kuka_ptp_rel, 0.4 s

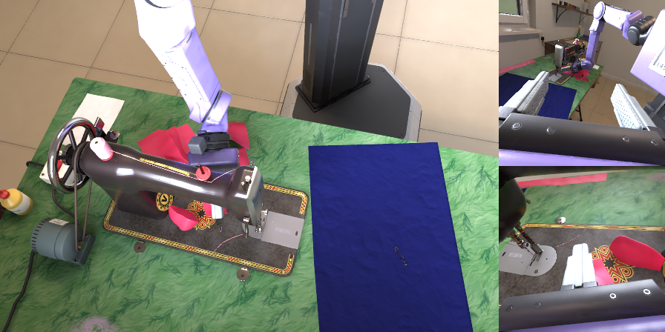R joints 146 72 -52 111 154 -78 15, 299 -606 27, 79 -42 -44, -47 -88 0, 0. L joints 118 33 39 91 58 -88 85, 464 35 330, -39 -92 -7, -92 39 2, 94. Torso joints 756. Camera 604 -628 839, -40 14 -91, 49 87 -9

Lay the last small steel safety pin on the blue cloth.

R: PTP_REL {A1 0.82, A2 0.28, A3 1.75, A4 -1.54, A5 0.84, A6 0.72, A7 -0.87}
L: PTP_REL {A1 0.04, A2 -0.04, A3 0.00, A4 0.05, A5 -0.01, A6 0.09, A7 -0.03}
